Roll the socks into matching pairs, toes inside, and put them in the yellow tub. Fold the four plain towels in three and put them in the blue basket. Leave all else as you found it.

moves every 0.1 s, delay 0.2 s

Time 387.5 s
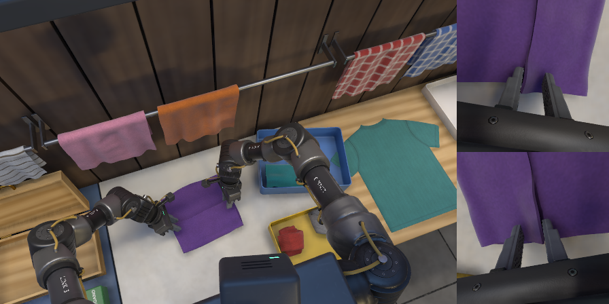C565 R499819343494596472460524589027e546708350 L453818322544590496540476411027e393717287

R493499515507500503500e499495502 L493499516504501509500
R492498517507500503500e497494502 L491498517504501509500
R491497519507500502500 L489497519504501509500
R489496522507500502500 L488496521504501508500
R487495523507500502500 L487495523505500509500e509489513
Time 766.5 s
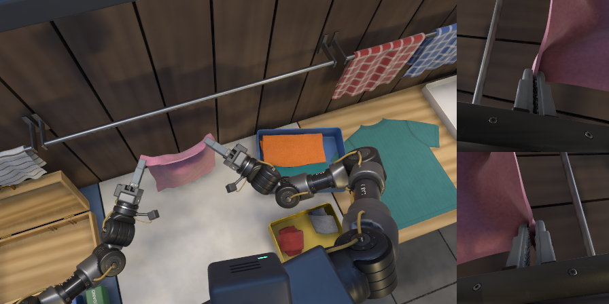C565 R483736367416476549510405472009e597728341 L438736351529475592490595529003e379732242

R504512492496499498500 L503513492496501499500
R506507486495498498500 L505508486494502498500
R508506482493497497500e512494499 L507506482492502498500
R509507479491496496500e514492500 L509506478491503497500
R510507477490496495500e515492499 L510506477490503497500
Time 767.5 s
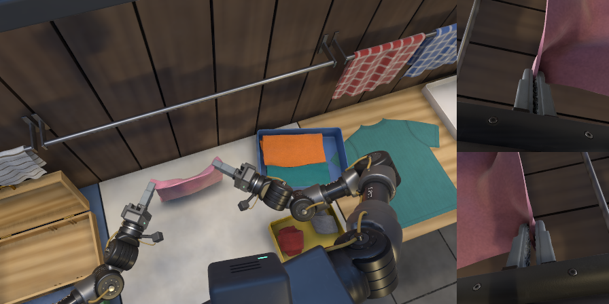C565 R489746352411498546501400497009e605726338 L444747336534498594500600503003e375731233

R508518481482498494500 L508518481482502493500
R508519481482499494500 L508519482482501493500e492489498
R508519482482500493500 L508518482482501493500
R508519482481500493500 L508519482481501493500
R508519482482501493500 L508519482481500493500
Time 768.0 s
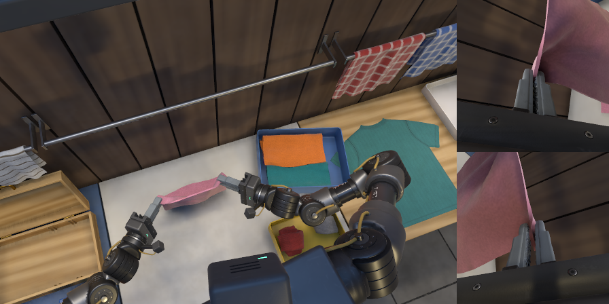C565 R493755342411520541491404528008e610723337 L449756326538522590511595472003e371727229

R508519482482502492500e500493506 L508520481481499494500
R508520481483502491500 L508520480481499495500
R509521480483502490500 L508521479481499496500
R509522478483502489500 L508522478480498497500
R510522478484503488500 L509522478481498498500
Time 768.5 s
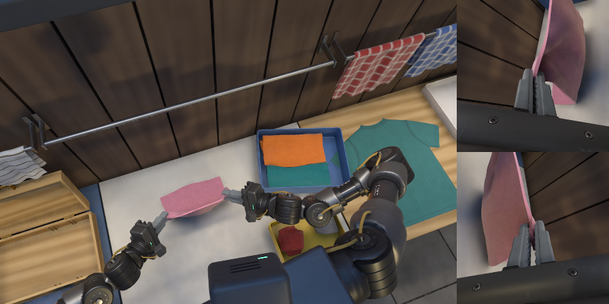C565 R497765333416544533480420556004e611720338 L453766317541545580521580444003e369723230

R510522478486504487500 L509522478481498499500e499491520
R510522478487504487500 L509523478481497500500e500490525
R509523477487504486500 L509523478481497501500
R509523477487504485500 L510522477481497501500
R510522477487505485500 L510522477481496501500
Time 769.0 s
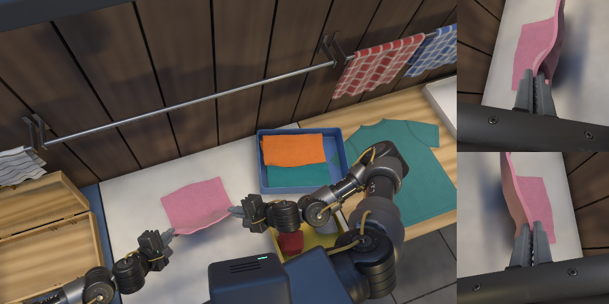C565 R502777322430567523470442576004e608719342 L457777306539567563526558423003e368719237

R510522478488505485500 L509522478482496502500
R510522478489505484500e427472535 L508522478483496502500
R510520481491505485500e418472529 L507520480484496503500
R510518484493505486500e419477520 L506518482486497503500
R508515487494504488500e431483512 L506514486488498502500
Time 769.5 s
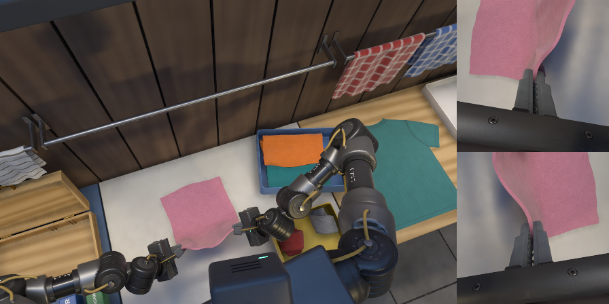C565 R507788310452587512466469589004e579709357 L462789294532585541531531410003e374715257

R507511491495503491500e447487504 L505511489491498501500
R504506495e468491501 L503506493495498501500
R502503497499500497500e484496501
R501501499e493498500 L501500500499500500500
hold
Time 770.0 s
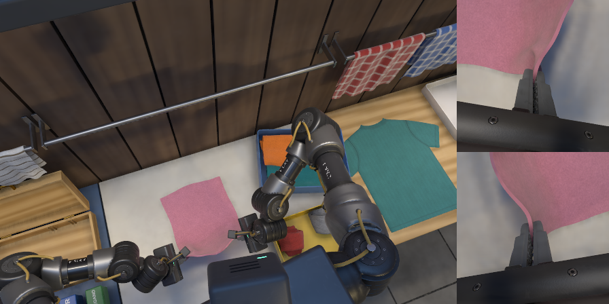C565 R509793306463593509467478592004e559704360 L463793289529590531533521408003e379714266

L500500500
hold
R500502502499500499500 L499501501499500501500
R499505506498499497500e499496501 L498504504496498502500
R499508511497498494500e499495502 L496509508493497503500
R499511515496498492500e502497502 L494512511490496505500
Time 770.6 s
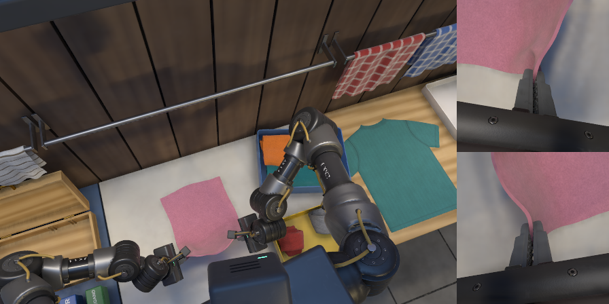C565 R510793306465593508466479592004e557704360 L463793289529591530533520408003e379714267

R498513519494498491500e507499501 L492514513489496505500
R497514519493498492500e508499501 L492514513489496504500
R496514519492498493500e506498501 L492513514489497501500
R494513518492499494500e503498501 L492512515490498498500
R492512519491500495500e501497501 L492512517491499496500
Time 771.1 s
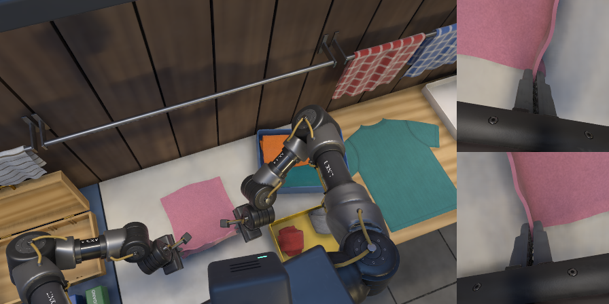C565 R509799314476597499461492592004e559703361 L460799295521596518538508408003e386710278

R491512519491500496500e498497501 L491513519491500496500
R491512520491500497500e496499500 L492512519491500496500
R493512518491500497500e494501499 L493512517491500496500
R494513516491500496500 L494512515491500496500
R494514513492500496500 L494514513492500496500
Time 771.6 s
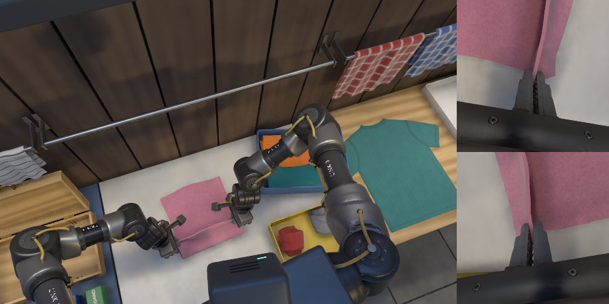C565 R505806324485597483461510591004e559702361 L456806304526596500540489409003e389709281

R494515511492500497500 L494515512492500496500
R495516510492500497500 L495516511492500497500
R496517510493500497500 L496516510493500497500
R497516510494500497500 L497515509493500497500
R497514508495500497500 L496513508494500498500
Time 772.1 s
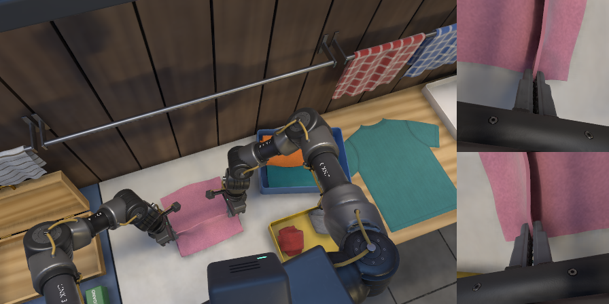C565 R502814331491594468462526589004e552706358 L453814311532594486538474411003e397712285

R497510506496500498500 L497511506495500499500
R498506504497500499500 L498507503
hold
R500501500 L500500500500500500500
L500500500
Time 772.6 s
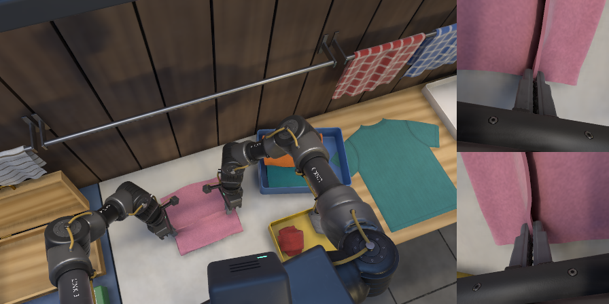C565 R500819334494592461463534586004e547709356 L452819314535591479537466414003e403715288

hold
hold
R499500503 L499500502
R497500507500500500505 L498500505500500500514
R497500508 L498499506500500500505
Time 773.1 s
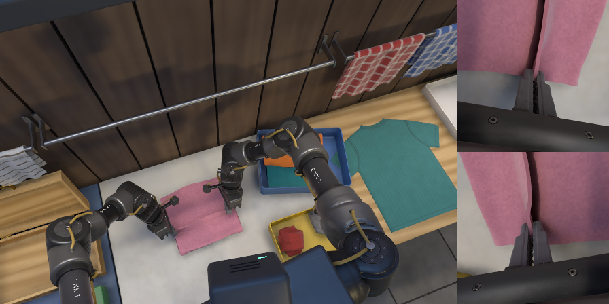C565 R500819334494592461463534586004e547710356 L452819314535591479537466414003e403715288

R498500505501500500513 L498499504501500500513
R499499503502500500500 L499499502
R499498501503500501507 L499499501502500501518
R499499503503500502500 L499498503504500502500
R499499503504500502504 L499498504505500502504
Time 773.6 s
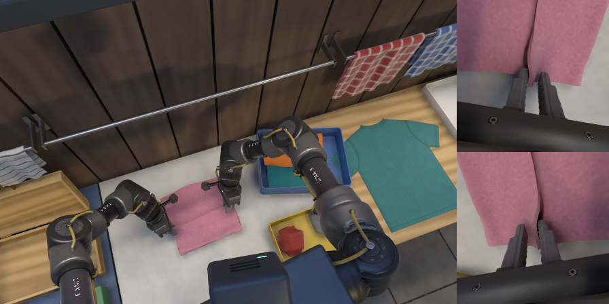C565 R499819337494593463462532587024e546709356 L451819316535592481537467413024e403714288

R497499505505500502500 L498498505505500502500
R496499507506500502503 L497499507505500503500
R495499510506500503500 L496499509505501505500e501493505
R495499512506500503500 L495500512505501506504
R495500514506500503500 L495499514505501507500
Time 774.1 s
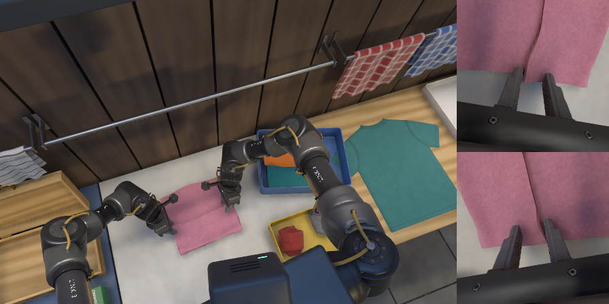C565 R498819339491595470461524589031e548708357 L450818318531594488538476411028e401714288

R494500515506500503500 L494499515505500506500
R493499517506500502500e497496501 L493499517504500505500
R492498519507500501506e494495501 L492500519504500505500
R491498522507500501500e492494501 L491499523505500505500
R491498524507500500500 L491498526506500504504
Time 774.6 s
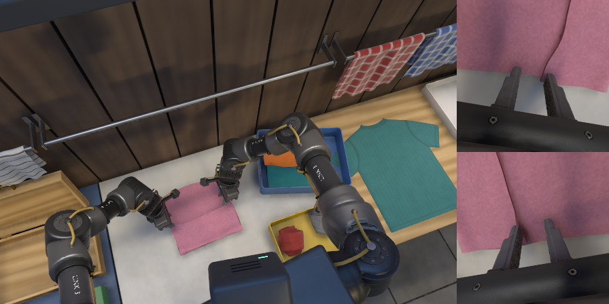C565 R495818347486597480460513591031e549707357 L447818326521598495539487409032e403711291

R491498524506500500500 L491498527505500504500
R492497524506500499497 L492498527504501503500
R493498521506500499500 L493499523504500503500
R494498516505500499500 L495499518504500502500
R496499509 L497499510
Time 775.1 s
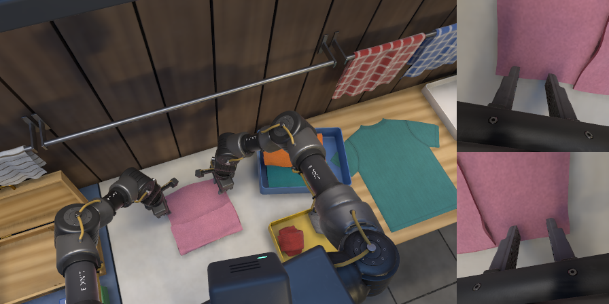C565 R490817360487599492460502592034e543704357 L442817340514599503539498408036e410709295

R498499504 L498499505
L500500501500500501503
L500500500
L501500500500500500495
L500500500
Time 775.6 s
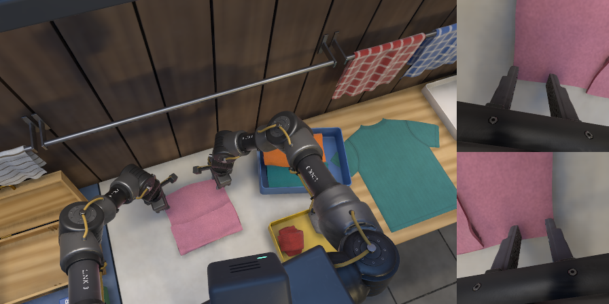C565 R489817362487599494460500592034e541704357 L441817343513599505540500408039e411709295

R500500500
hold
hold
R500503501501500499500 L500503500500500501500
R500507501502500497500 L500507500499500503500
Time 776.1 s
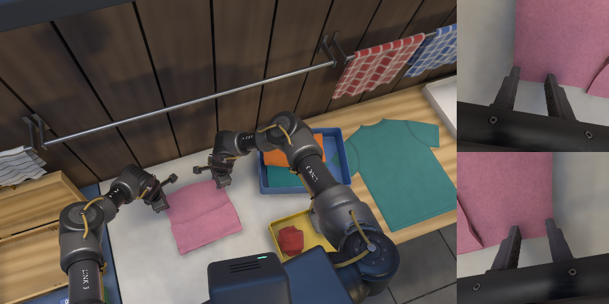C565 R489817362487599494460500592034e541704357 L441817343513599505540500408034e411709295

R500511502502500496500 L500511501498500504500
R500512503502500495500 L500512501498500505500
R500511503502500496500 L500510501498500505500
R500508502502500497500 L501508500
R500504500501500498500 L500504500499500502500
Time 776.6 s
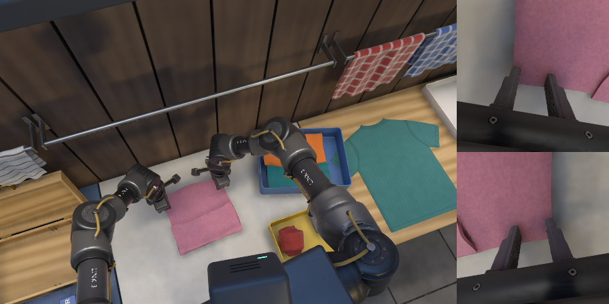C565 R489822363494600497460500592034e536708353 L441822343507600503539500408034e420713297

hold
hold
hold
R501502500500500500497 L500502500500500500497
hold
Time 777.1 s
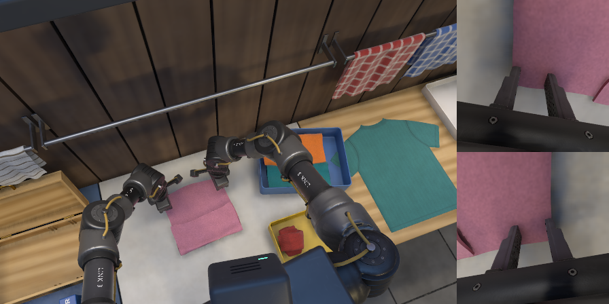C565 R489822363495600498460500592034e534709353 L441823343505600502539500408034e422713298

hold
hold
R500501501
hold
hold
hold
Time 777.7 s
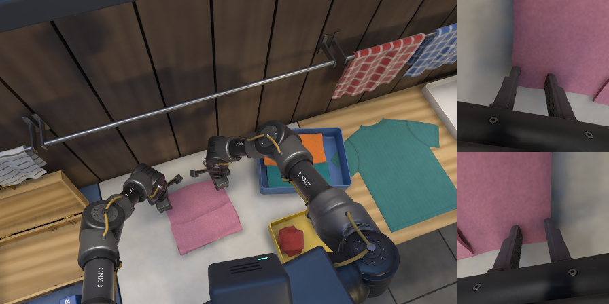C565 R489822363495600498460500592031e534709353 L441823343505600502540500408031e422713298

R500502500500500500492 L500502501500500500492
hold
hold
hold
hold
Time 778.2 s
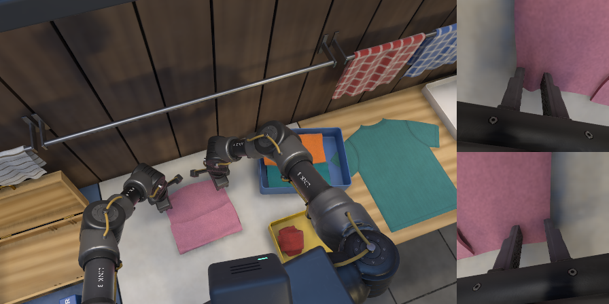C565 R489823363495600498460500592024e534709353 L441823343505600502540500408023e422713298

hold
R500502501500500500490 L500501500500500500491
hold
R501502500500500500503
hold
hold
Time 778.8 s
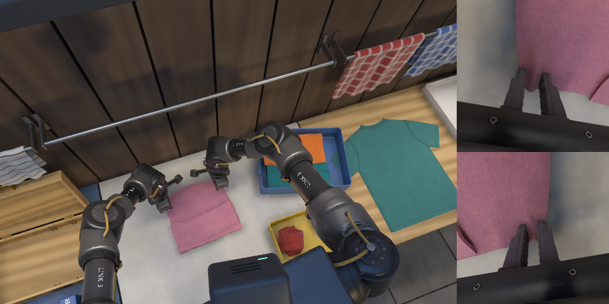C565 R489822363495600498460500592014e534709353 L441823343504600502540500408015e422713298

hold
R500502501500500500492 L499502500500500499494
hold
hold
hold
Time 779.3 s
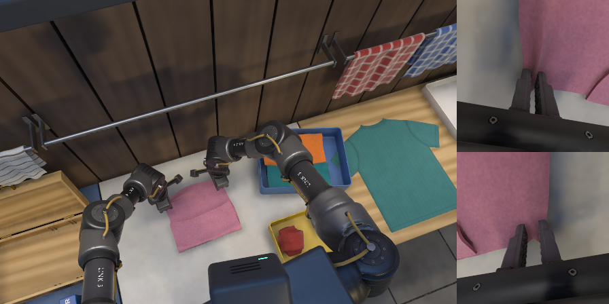C565 R489822363495600498460500592012e534709353 L441823343505600502540500408008e422713298

R501502500499500500497 L499502500500500500497
hold
hold
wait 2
R501502500500500500490 L499502500500500500490
hold
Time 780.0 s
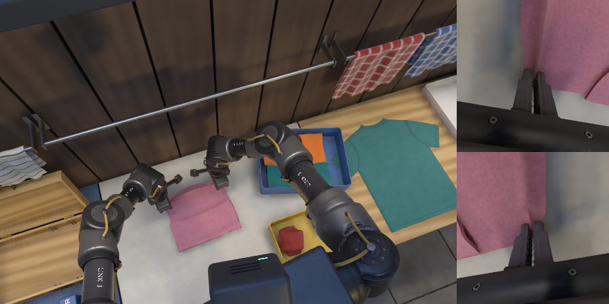C565 R489822363495600498460500592005e534709353 L441823343505600502540500408005e422713297

hold
hold
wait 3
R501497498500500502500 L500498498501500499500
R502492497500500504500 L501492497503500497500
R502486495500500506500 L502486495505500495500
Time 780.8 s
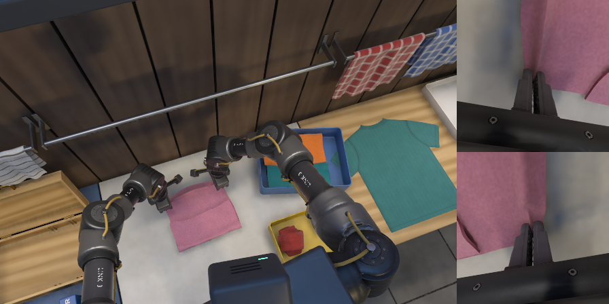C565 R489822363494600498460499592004e535708353 L441822343505600502539500408004e421713297

R502481492500500508500 L502481493506500494500e462485491
R503479490501500508500 L503480491506500495500
R504480490501500507500 L504480490506500497500
R506483488503500505500 L506482487506500499500
R507484485505500503500 L507484485506500501500
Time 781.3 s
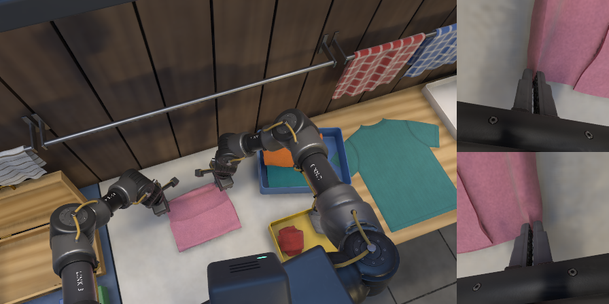C565 R491814359483598499461494592004e548703359 L443814339513598512539506408004e404707293

R508485481506500503500 L508486481506500502500
R509486478507499503500 L509486479507500503500
R509489478507500503500 L509489478507500503500
R509493478507500503500 L510492479508500503500
R510498478508500503500e508506499 L510497479508500504500
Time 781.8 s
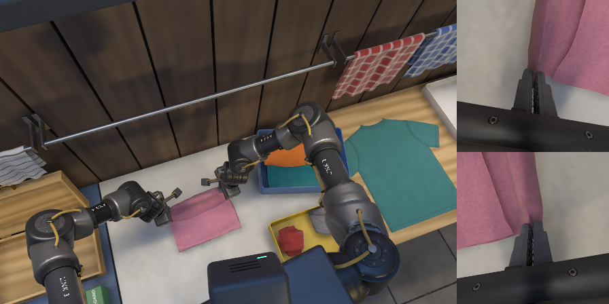C565 R494807351478597508461483590004e555700361 L446807331510597522539517409004e396705289

R510501479508500504500e507510497 L509501479508500504500
R509505479508500504500e510518494 L508505479508500504500e500511495
R508507480508500504500e515525491 L508507480508500503500e501513494
R508508482508500503500e514526490 L508508482508500503500
R508508484507500503500e510521491 L508509483507500503500
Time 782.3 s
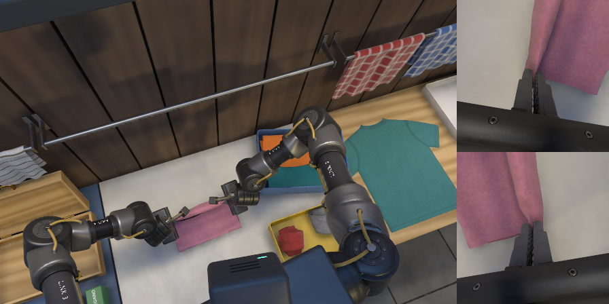C565 R499807340471593522463468587004e562706359 L451807320503593536537532413004e394709285

R506510486506500503500e507518492 L506511485507500503500
R505512487506500503500e510520490 L505512488506500503500
R504514489505500502500e514523488 L504513489505500502500
R504514490505500502500e515522487 L504514491504500502500e503516491
R504513492504500502500e511518489 L504513492504500502500e501516489
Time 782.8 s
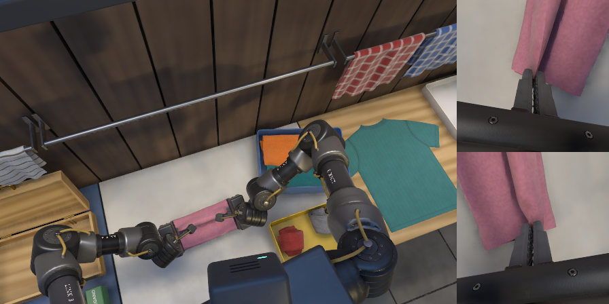C565 R502813333468589532464457583004e567717354 L454813313499589546536543417004e396716282

R503510494503500502500e506512492 L503510493503500501500e500513491
R501505497e503506496 L501505496e500507495
L500502500501500500500
hold
hold
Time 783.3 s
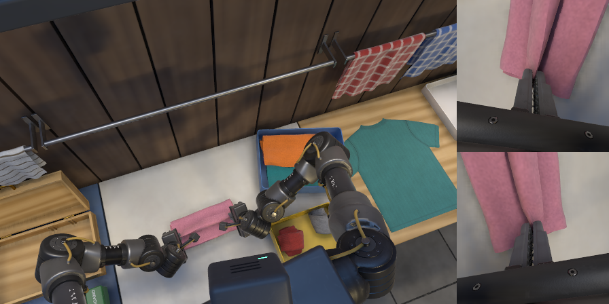C565 R503817330466587535465453581004e570723351 L455817310498587549535547419004e396722279

hold
R500500498497500498514 L501500498496500499514
R500501497494500495520 L502500497492499498520
R502501496490501493500 L502501496489499498500
R503501495488501492523 L502501494487499497524
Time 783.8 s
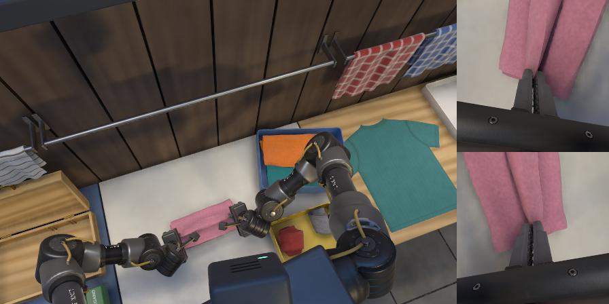C565 R503817330467588533464456582004e570723351 L456817310499589546536544417004e396722278

R504501494488501492500 L502501493486499496500
R504501493488501493507 L503501492486499496507
R504501491488501493500 L504501491487500496500
R504500490488500493504 L504500491488500496503
R504500490490500494500 L504500490489500496500
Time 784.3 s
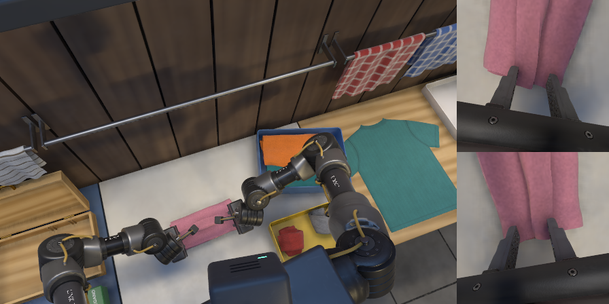C565 R505817327479597515462477590038e569724350 L457818307504597525539522411039e397722279

R504500490492500496500 L504500490491500497500
R504500489494500497500 L504500490493500498500
R505500489495500497500 L505500489495500499500e503498504
R505499489497500497500 L505499488496500499500
R506499488497500498504 L505499488497500500505
